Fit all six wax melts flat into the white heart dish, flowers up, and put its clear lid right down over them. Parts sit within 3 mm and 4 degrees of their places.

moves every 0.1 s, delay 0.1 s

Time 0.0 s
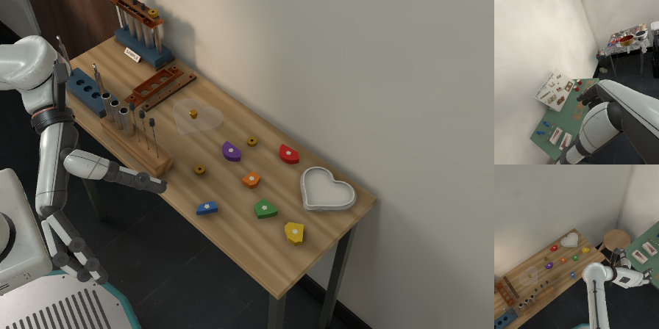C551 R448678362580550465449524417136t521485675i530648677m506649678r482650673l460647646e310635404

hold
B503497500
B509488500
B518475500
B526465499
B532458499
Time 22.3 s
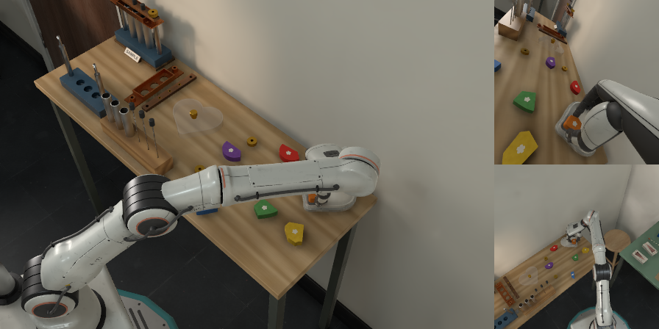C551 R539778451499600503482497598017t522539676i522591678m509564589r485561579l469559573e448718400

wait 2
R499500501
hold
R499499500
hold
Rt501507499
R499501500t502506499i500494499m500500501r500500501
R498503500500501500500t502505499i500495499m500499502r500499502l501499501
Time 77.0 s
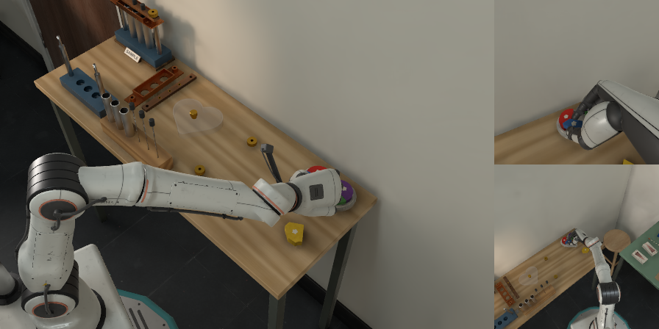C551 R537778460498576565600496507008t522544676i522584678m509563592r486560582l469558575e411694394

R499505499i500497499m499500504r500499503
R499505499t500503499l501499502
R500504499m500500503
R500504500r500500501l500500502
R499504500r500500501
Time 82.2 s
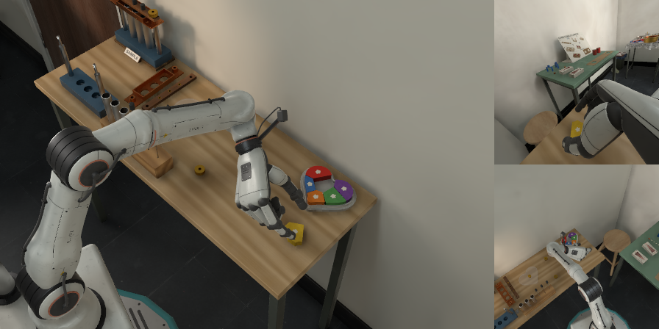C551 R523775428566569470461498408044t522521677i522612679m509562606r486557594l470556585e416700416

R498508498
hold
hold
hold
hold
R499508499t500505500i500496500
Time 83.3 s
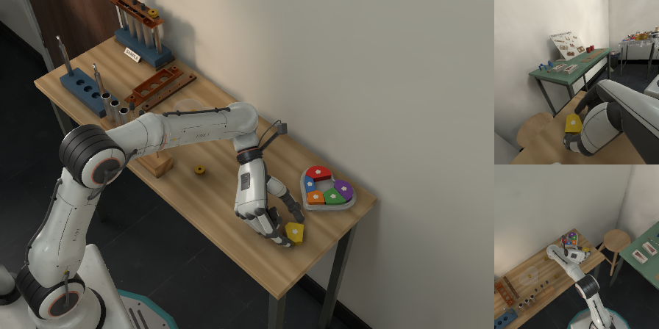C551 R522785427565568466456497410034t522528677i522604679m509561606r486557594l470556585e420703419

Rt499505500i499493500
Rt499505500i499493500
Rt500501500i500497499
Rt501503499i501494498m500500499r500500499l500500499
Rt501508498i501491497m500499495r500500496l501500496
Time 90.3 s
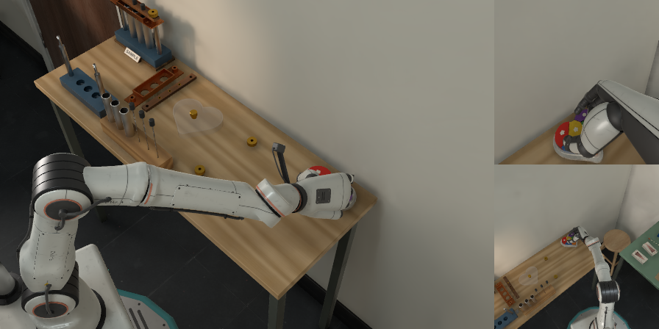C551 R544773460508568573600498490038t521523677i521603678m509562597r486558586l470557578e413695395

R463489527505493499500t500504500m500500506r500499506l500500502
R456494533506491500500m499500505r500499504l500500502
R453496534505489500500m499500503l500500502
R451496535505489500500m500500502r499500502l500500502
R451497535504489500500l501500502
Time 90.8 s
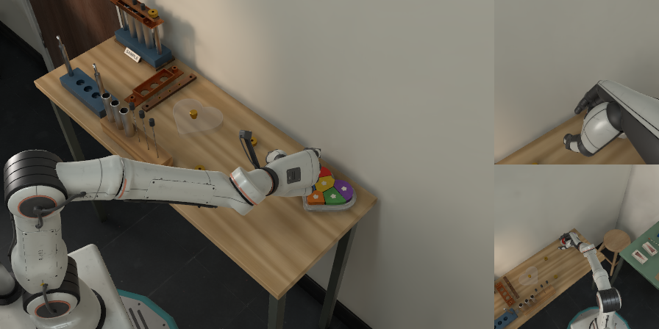C551 R522768476498562579600497505035t521527677i522605678m509562604r486557592l469557582e402692394

R451498535503489501500m500500501
R451498535502489501500r500500501l501499502
R450498535501489500500
R450499535500489500500
R450499536499489500500
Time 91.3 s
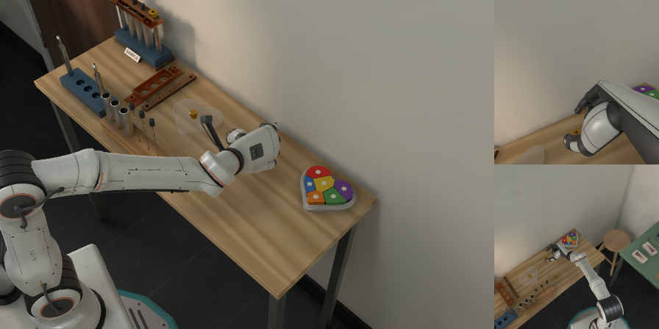C551 R495768496483559579597496524035t521527677i522605678m509562605r486557594l470556584e392690393

R452500535498489499500
R454500534497489499500
R458500531496491499500
R462499528496492498500
R468500523496493498500
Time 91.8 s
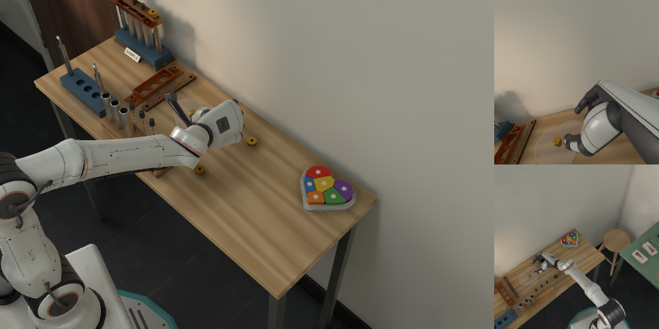C551 R469768514471564571591496541035t521527677i522605678m509562605r486557594l470556584e387690391

R475503519496494498500
R484507513498496499500
R490509507499498500500
R496506502500499500500
R499501500
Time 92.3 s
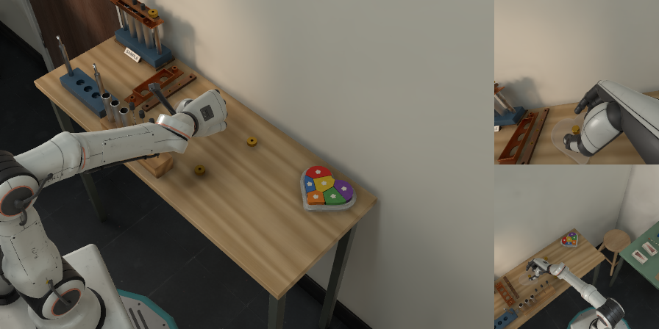C551 R459772522467568566588496548035t521527677i522605678m509562605r486557594l470556584e388690393

hold
R500499499500500500500
hold
hold
R500508499t500503500i500496500
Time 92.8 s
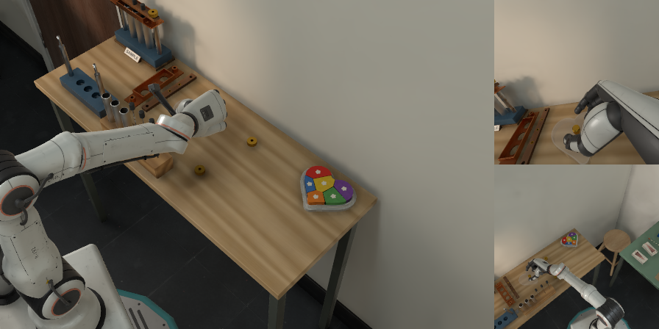C551 R459772522467568566588496548035t521527677i522605678m509562605r486557594l470556584e388690393

R500515499t500506500i500494500
R500517498i500494500
R499512498t500505500i500494500
R499506499t500504500i500493500
Rt500504500i500494500
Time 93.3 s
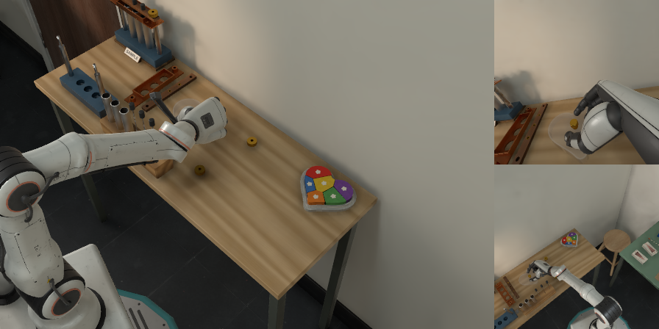C551 R459779522467568566588496548025t521533677i522598679m509562605r486557594l470556584e390690395

R500500499t500505500i500493500
Rt500505500i500493500
Rt500505500i500493500
Rt500505500i500493500
Rt499505500i500493500
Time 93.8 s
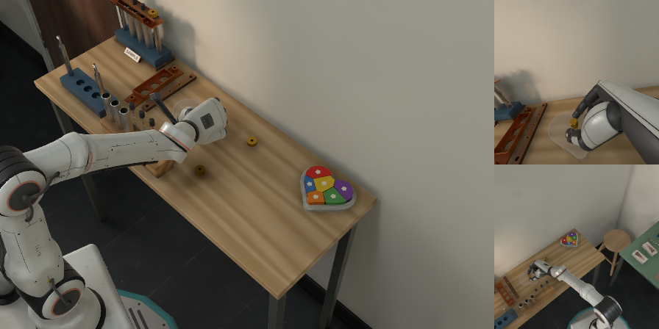C551 R459779522467568566588496548013t522540677i522588679m509562605r486557594l470556584e390690395

Rt500505500i500497500
Rt500505500i500499499
Rt500503499i501494498
R500499499t501508498i502488497m500500497r500501497l500500498
Rt501513496i503483495m500499495r500500496l501500496
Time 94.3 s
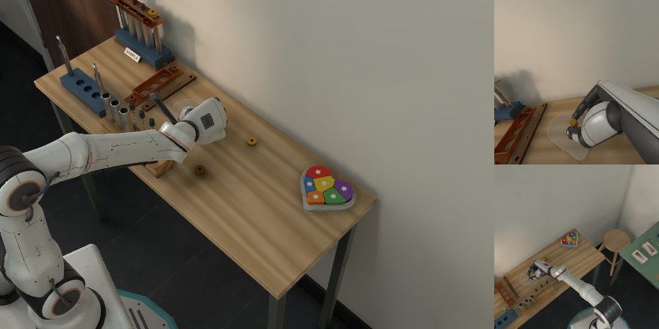C551 R459779522467568566588496548007t521545677i522584678m509562605r486557594l470556584e390690395

Rt501516495i502483494r500500496l501501496
Rt501517495i502484495m500500495r500500496l501501496
Rm500500495r500500496l501501496
Rr500501496
R500497499m500500496r500501496l500501497
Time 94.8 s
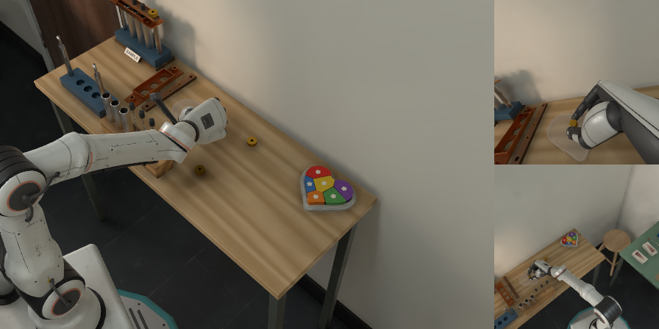C551 R459779522467568566588496548006t521545677i522581679m509562598r486557587l470557578e390690395

R503490497m500500496r500501496l500501497
R507483494
R518482486501501500500m500500496r500501496l500501497
R529485477
R538487470501501501500m500501497r499502498l500501498
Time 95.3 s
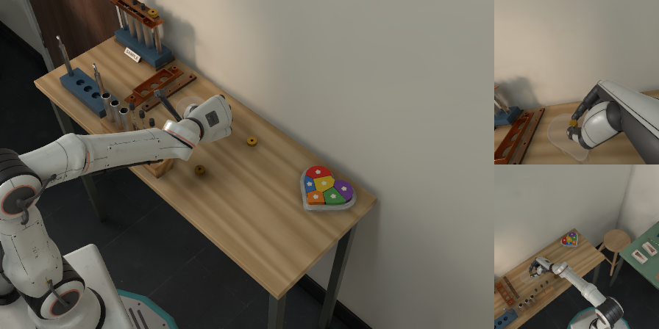C551 R464773518468568566588495547006t521545677i522581679m509562592r486558582l469558574e389690393

R544488466
R546489464499501500500t503516496m500502498r499502499
R547489462
R547491462499502499500
R549493462499502499500
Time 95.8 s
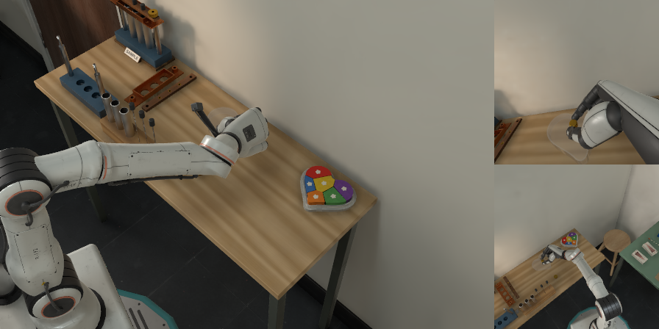C551 R488767499469568567589496546007t521545677i522581679m509564590r485560580l469559572e394691394

R548494463499503499500
R549496463499504499500
R549498463499505500500
R549500464500506500500
R547501465501507500500
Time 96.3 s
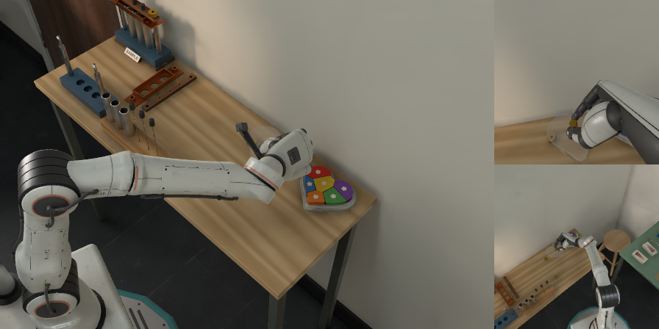C551 R513765480473569567591496541007t521545677i522581679m509565589r485560580l469559572e407693395

R546502466501507500500
R541502469501506499500
R536502472501506499500
R530503476500505499500
R524504481500504499500
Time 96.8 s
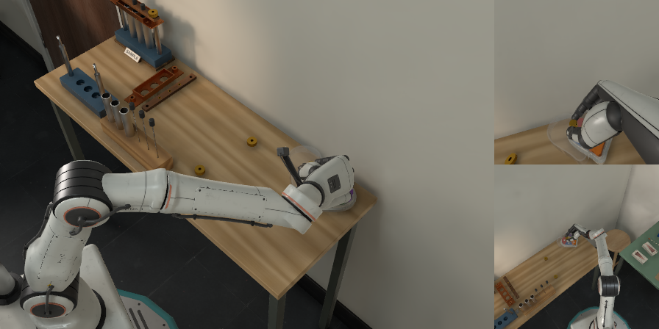C551 R539767461480568571595496530007t521545677i522581679m509565589r485560580l469559572e422698393

R517506488
R510508492500502500500
R504505496
R500501499
hold
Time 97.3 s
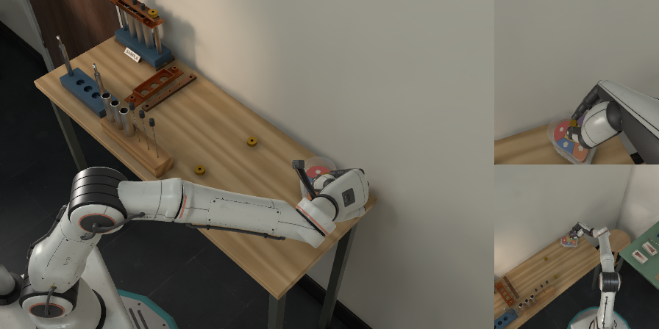C551 R546771456482568571596497527007t521545677i522581679m509565589r485560580l469559572e428701392

hold
hold
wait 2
R499500500
R499501500501502500500
R499503500
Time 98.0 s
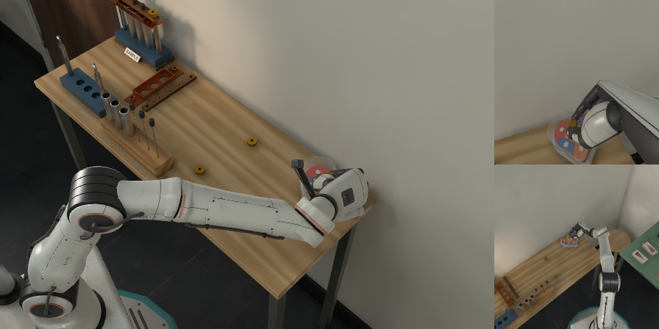C551 R546771456483568571596496526007t521545677i522581679m509565589r485560580l469559572e428701392

R499504500
R500505500
R499505499
R499504499
R499504499
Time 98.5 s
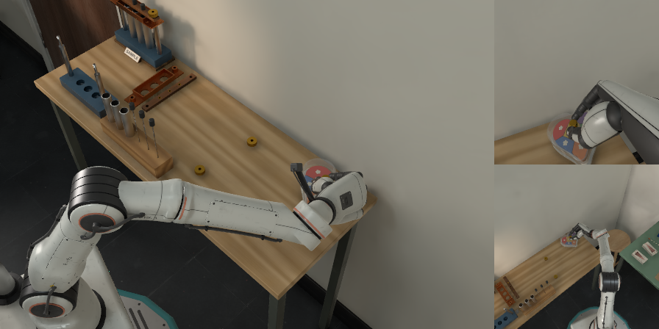C551 R546774456484567572597496525007t521545677i522581679m509565589r485560580l469559572e428701392

R499505500
R499505500
R499504500
R499502499
R499501499
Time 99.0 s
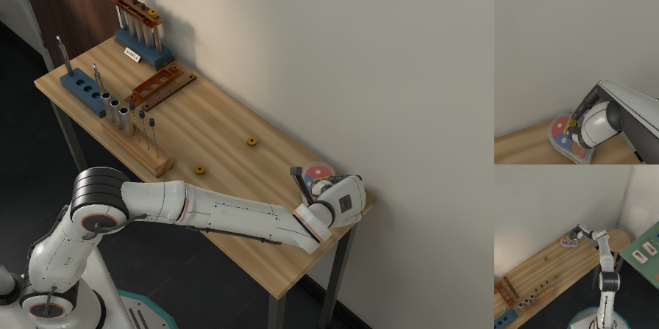C551 R546777456484567572597496525007t521545677i522581679m509565589r485560580l469559572e429702392

R499502500
hold
R499502500
R499499500
hold
hold
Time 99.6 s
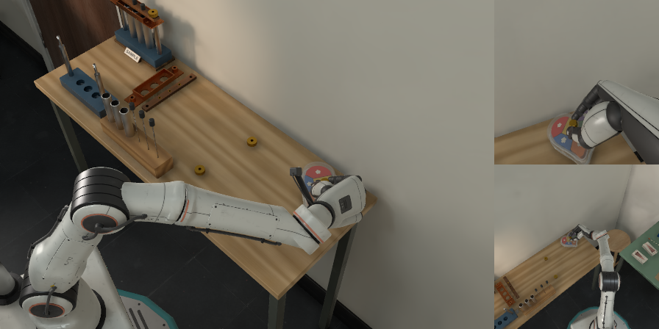C551 R546777456484567572597496525007t522545677i523581679m509564589r485560580l469559572e429702392

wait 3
Rt501511497i501490497
Rt500503499i500498499
Rt500499500i500501500
Rt500499500i500501500
Rt500498500i500502500
Rt500498500i499502500
Rt500494500i498509499m500500503r500499502l500499502
Rt500494500i499511499m500498509r500498506l501496504
Ri499508500m500499506r500499505l501497507
Ri500503500m500498510r500498509l501499504
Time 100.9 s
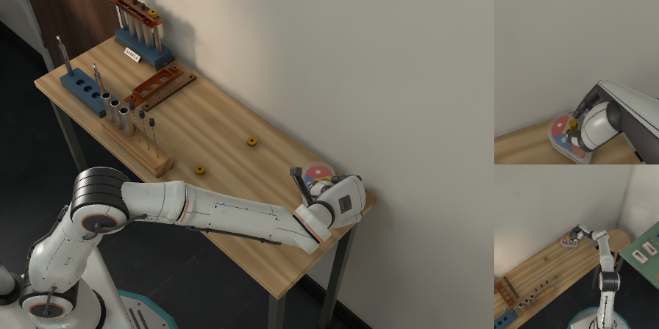C551 R546777456484567572597496525019t521537677i521592678m509563595r486558584l469556575e429702392

Rt500500499l501500503
Rt500501500m499499507r500499507l501500502
Rr500500503l500500502
Rt500502500m500500503r500500502l500500502
Rt500503500r500500501l500500502
R499495500t500497500i500505500l501500502
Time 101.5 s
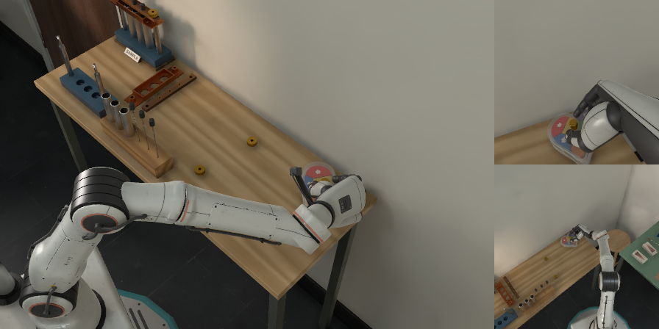C551 R546777456484567572597496525019t521537677i522594678m509561604r486557593l469556581e429702392

R499485500t500491500i500511500l501500503
R496475498503500500500t500487500i500513500
R486473492512499503500t500491500
R475475485522498506500
R466476481531497509500
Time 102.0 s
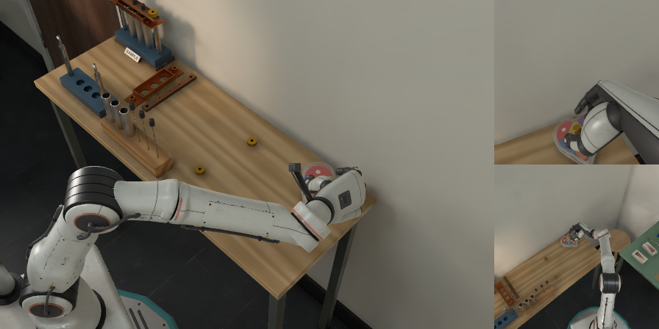C551 R543768455483562577597496525035t521527677i522606678m509562606r486557594l470556584e426700391

R461477480536497510500
R462482481534498509500
R464485482531498508500
R468489485527498507500
R473492488522498506500
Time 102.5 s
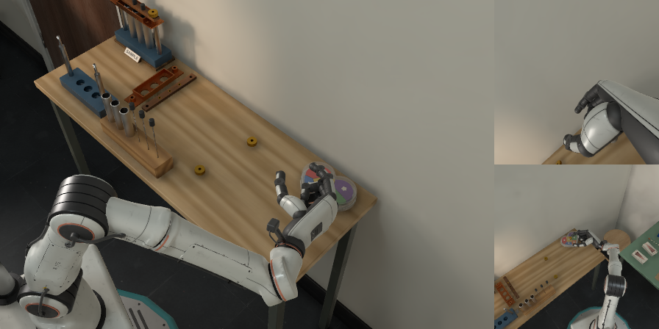C551 R524754447476507597597496525037t521526677i522607678m509562606r486557594l470556584e423699385

R480494491517498505500
R485496493513498503500
R492498497
hold
R499500500
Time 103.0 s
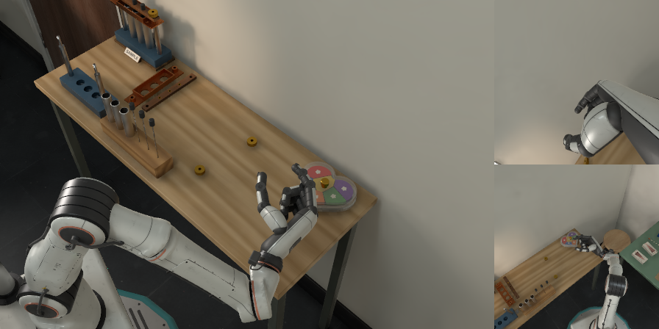C551 R514750442476479595597496524037t521526677i522607678m509562606r486557594l470556584e424699384

hold
hold
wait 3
R498500501
hold
hold
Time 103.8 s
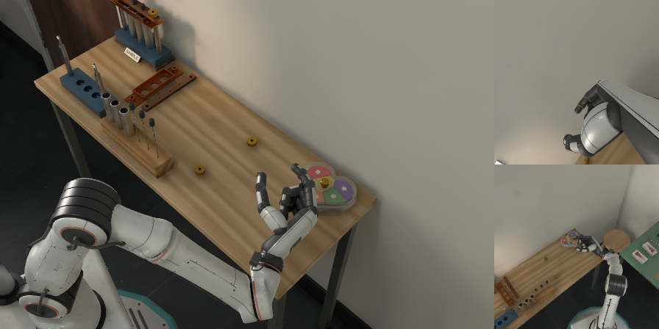C551 R514750442475479594597496525037t521526677i522607678m509562606r486557594l470556584e424699384

hold
hold
hold
hold
hold
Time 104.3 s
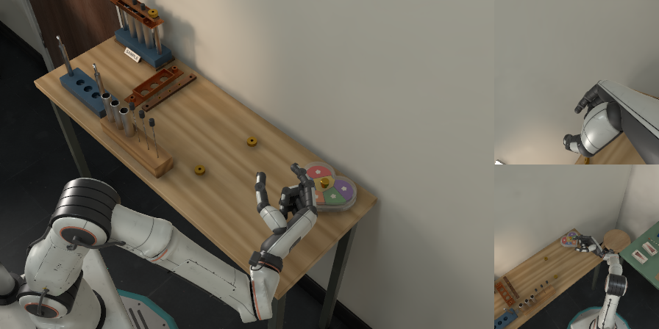C551 R514750443475479594597496525037t521526677i522607678m509562606r486557594l470556584e424699384

hold
hold
hold
hold
hold
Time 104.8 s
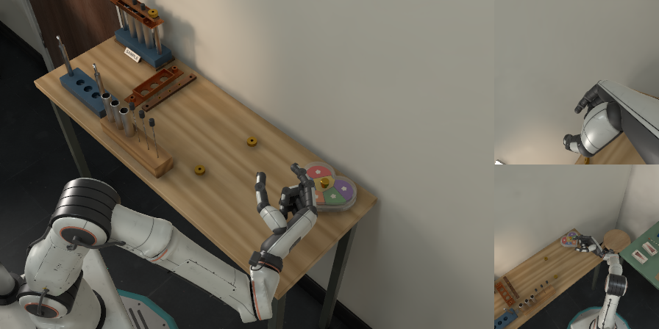C551 R514750443475479594597496525037t521526677i522607678m509562606r486557594l470556584e424699384

done
